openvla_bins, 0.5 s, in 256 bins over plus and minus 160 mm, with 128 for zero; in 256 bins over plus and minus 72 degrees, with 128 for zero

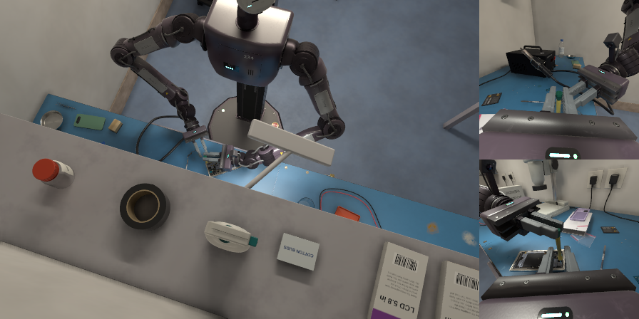R -167 -26 1429, 37 93 6, -92 37 -11, 20. L -151 -12 1386, -98 -6 18, 12 -94 33, 13. Base. Camera 1459, 0 -28 -96

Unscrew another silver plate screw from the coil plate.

128 128 128 128 128 128 47 128 128 128 128 128 128 0 128 128 128
